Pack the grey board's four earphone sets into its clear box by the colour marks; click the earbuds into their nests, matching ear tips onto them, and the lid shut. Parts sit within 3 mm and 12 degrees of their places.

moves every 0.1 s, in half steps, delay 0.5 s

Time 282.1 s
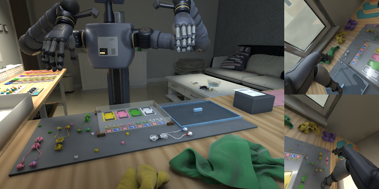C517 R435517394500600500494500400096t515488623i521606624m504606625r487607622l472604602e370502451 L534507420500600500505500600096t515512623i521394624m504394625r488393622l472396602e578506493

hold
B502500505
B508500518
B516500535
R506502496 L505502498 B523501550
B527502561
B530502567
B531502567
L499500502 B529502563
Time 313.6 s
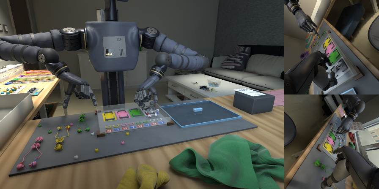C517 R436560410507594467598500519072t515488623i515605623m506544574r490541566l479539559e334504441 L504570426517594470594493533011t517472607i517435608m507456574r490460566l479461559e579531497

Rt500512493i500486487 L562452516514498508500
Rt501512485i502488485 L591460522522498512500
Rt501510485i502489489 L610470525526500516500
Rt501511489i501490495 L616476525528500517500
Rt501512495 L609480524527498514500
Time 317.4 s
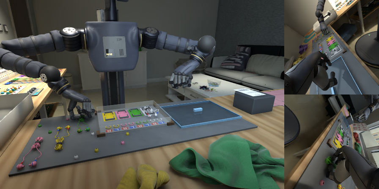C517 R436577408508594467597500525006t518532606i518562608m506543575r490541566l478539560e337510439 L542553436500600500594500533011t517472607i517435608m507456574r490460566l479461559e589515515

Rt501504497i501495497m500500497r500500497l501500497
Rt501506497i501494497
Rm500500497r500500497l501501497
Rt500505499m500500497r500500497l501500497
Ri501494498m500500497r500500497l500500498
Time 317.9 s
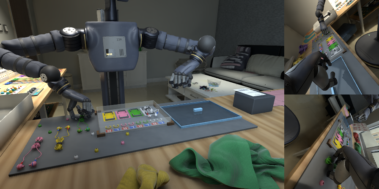C517 R436577408508594467597500525004t517533607i518559608m506543575r490541566l478539560e337510439 L542553436500600500594500533011t517472607i517435608m507456574r490460566l479461559e589515515

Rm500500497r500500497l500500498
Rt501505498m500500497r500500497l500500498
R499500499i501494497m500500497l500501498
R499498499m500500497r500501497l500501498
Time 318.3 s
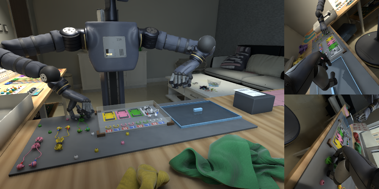C517 R436577408508594467597501524002t518534605i518558607m506543572r490540563l479539557e337510439 L542553436500600500594500533011t517472607i517435608m507456574r490460566l479461559e589515514

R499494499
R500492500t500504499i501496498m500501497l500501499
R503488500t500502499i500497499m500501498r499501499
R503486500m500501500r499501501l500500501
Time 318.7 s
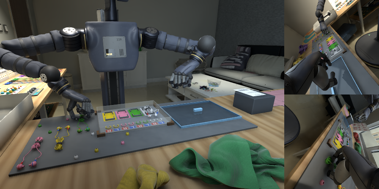C517 R436577408508594467597501524002t517534606i518558608m506544568r490540560l479540554e337510439 L542553436500600500594500533011t517472607i517435608m507456574r490460566l479461559e589515514

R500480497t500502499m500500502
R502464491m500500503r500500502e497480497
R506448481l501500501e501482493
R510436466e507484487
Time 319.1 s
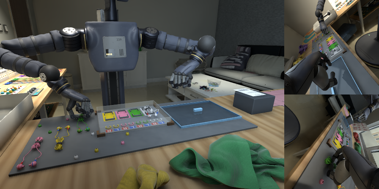C517 R435576408508594467597501524002t518534606i518558608m506544564r490541557l478541552e337510439 L542553436500600500594500533011t517472607i517435608m507456574r490460566l479461559e589515514

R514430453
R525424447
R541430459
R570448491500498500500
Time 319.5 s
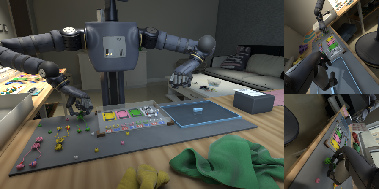C517 R436572407508594467597501524003t518534606i518558608m506544565r490542558l478541553e336507439 L541553436500600500594500533011t517472607i517435608m507456574r490460566l479461559e589515514

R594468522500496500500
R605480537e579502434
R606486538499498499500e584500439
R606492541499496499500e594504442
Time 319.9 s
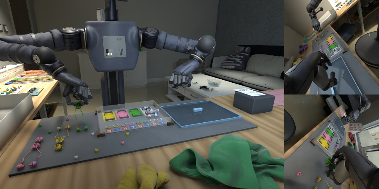C517 R439557398508594467597500525003t518534606i518558608m506545566r490542559l479541553e340505434 L541553436500600500594500533011t517472607i517435608m507456574r490460566l479461559e589515515

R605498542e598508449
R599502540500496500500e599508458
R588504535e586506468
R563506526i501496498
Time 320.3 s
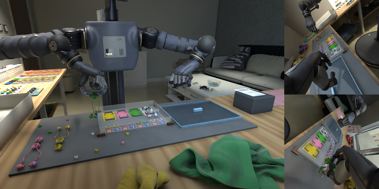C517 R457549400508594468596501526003t518534606i518558608m506545566r490542559l479541553e353505421 L542553436500600500594500533011t517472607i517435608m507456574r490460566l479461559e589515515

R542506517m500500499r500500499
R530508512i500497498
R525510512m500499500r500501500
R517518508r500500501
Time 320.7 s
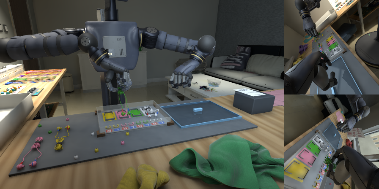C517 R480548409509594468596501529003t518534606i518558608m506545566r490542559l479541553e374506410 L542553436500600500594500533011t517472607i517435608m507456574r490460566l479461559e589515515

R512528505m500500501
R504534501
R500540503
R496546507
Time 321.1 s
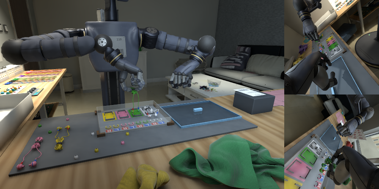C517 R491549413509594468596501529003t518534606i518558608m506545565r490542559l479541553e386507407 L542553436500600500594500533011t517472607i517435608m507456574r490460566l479461559e589515514

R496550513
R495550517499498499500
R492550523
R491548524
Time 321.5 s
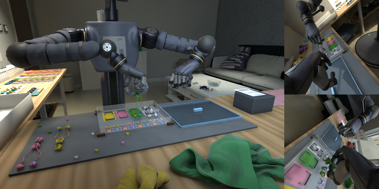C517 R494555414509594468596501529003t518534606i518558608m506544566r490542559l479541553e388511407 L542553436500600500594500533011t517472607i517435608m507456574r490460566l479461559e589515515

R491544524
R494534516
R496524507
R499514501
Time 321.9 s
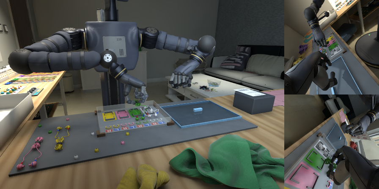C517 R493565416510594467595500530003t518534606i518558608m506544566r490542559l479541553e388517409 L542553436500600500594500533011t517472607i517435608m507456574r490460566l479461559e589515515

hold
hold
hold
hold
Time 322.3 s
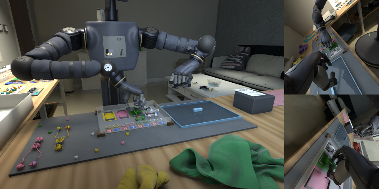C517 R491574421510594467595500530003t518534606i518558608m506544566r490542559l479541553e386523411 L542553436500600500594500533011t517472607i517435608m507456574r490460566l479461559e589515515

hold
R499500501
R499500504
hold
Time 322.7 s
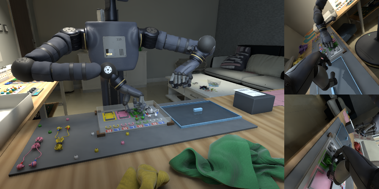C517 R491576421510594467595500530003t518534606i518558608m506544566r490542559l479541553e386524411 L542553436500600500594500533011t517472607i517435608m507456574r490460566l479461559e589515515

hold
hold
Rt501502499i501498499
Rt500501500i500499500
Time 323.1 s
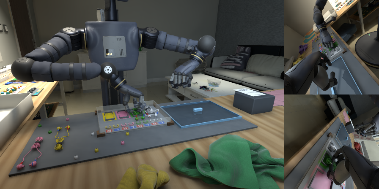C517 R491576421510594467595500530003t518534606i518558608m506544566r490542559l479541553e386524411 L542553436500600500594500533011t517472607i517435608m507456574r490460566l479461559e589515515

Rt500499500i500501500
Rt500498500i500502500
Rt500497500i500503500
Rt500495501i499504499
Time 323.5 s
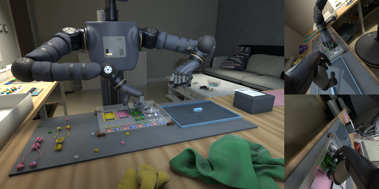C517 R491576422510594467595500530003t518534606i518558608m506544566r490542559l479541553e386525411 L542553436500600500594500533011t517472607i517435608m507456574r490460566l479461559e589515515

Rt500495500i499506499m500500503r500500502l500500502
Rt500498500i499504500m500499505r500499504
Rm500500505r500499505
Rm500500504r500498503l500500502
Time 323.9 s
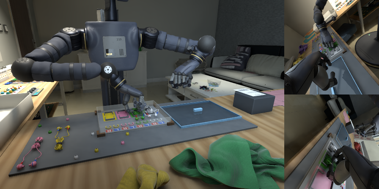C517 R491576422510594467595500530005t518532606i518560608m506544566r490542559l479541553e386525411 L542553436500600500594500533011t517472607i517435608m507456574r490460566l479461559e589515515

Rm500500503r500500502
Rr500500502
Rl500500502
R499498499t500499500i500502500
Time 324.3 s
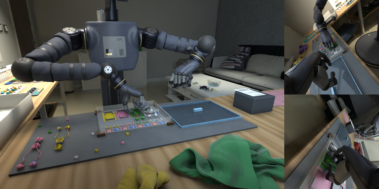C517 R491576422510594467595500530012t518527607i517565607m506544570r490541562l479541555e386525411 L542553436500600500594500533011t517472607i517435608m507456574r490460566l479461559e589515515

R499482499t500498500l500499501
R500460500e501472490
R493446493
R480444484l501499501
R450458462
R420480437501502501500
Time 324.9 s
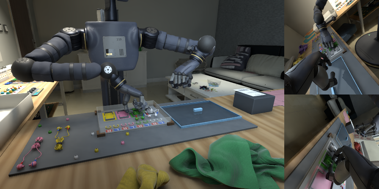C517 R491576422510594467595500530012t518528607i517566608m506543574r490540566l478541558e386525411 L542553436500600500594500533011t517472607i517435608m507456574r490460566l479461559e589515515

R399496421
R395500417
R395498417
R393498415
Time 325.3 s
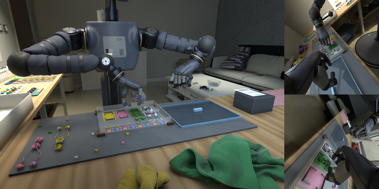C517 R489566420510594467595500530015t518526607i517568608m506544574r490540566l478540559e384518410 L542553436500600500594500533011t517472607i517435608m507456574r490460566l479461559e589515515

R393498415
R393500415500502500500e448482539
R395500417
R395498417
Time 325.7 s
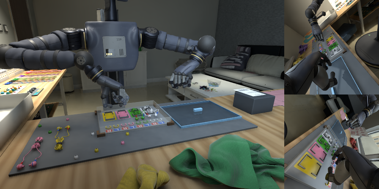C517 R469564405510594468596500529015t518526607i517568608m506544574r490540566l479539559e364511416 L541553436500600500594500533011t517472607i517435608m507456574r490460566l479461559e589515515

R398498419
R402500423
R418500435
R439500452
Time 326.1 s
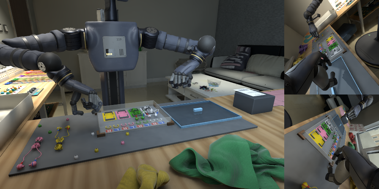C517 R447563386510594468596500529015t518526607i517568608m506544574r490540566l479539559e349507425 L542553436500600500594500533011t517472607i517435608m507456574r490460566l479461559e589515515

R463498472
hold
R499500499
hold
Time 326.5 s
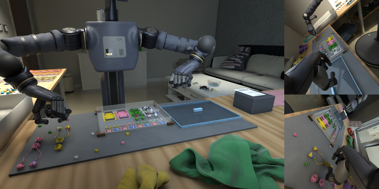C517 R424563369510594468596500528015t518526607i517568608m506544574r490540566l479539559e343507431 L542553436500600500594500533011t517472607i517435608m507456574r490460566l479461559e589515515

hold
R503524500e503500497
R504548501
R504556501500498500500
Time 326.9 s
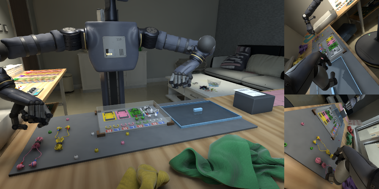C517 R416563362510594468596500528015t518526607i517568608m506544574r490540566l479539559e343507431 L542553436500600500594500533011t517472607i517435608m507456574r490460566l479461559e589515515

R503554503
R501542501
R500530500
R500514500
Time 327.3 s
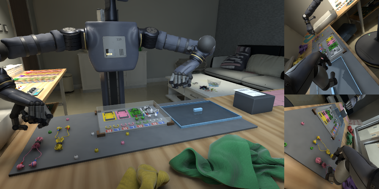C517 R416565362509594468596500528015t518526607i517568608m506544574r490540566l479539559e343507430 L542553436500600500594500533011t517472607i517435608m507456574r490460566l479461559e589515515

hold
hold
Rt500505500i501495500
hold
